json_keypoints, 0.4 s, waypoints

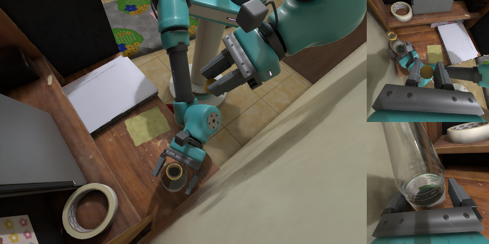R 944 76 824, 97 -16 -16, -17 -99 0, 84. L 765 98 1028, 43 -63 -64, -83 -56 0, 31. Camera 987 93 1280, -42 -8 -90, -30 95 6
{"right": {"points": [827.5, 96.1, 843.3, 952.9, 127.7, 823.9, 935.6, 25.1, 823.7]}, "left": {"points": [713.5, 174.5, 1105.4, 744.2, 84.3, 1028.2, 786.2, 112.6, 1028.4]}}

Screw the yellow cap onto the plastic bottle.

{"right": {"points": [827.7, 96.7, 843.1, 952.2, 123.4, 823.7, 936.6, 30.8, 823.6]}, "left": {"points": [713.5, 174.5, 1105.5, 746.5, 85.9, 1028.2, 783.9, 111.1, 1028.4]}}
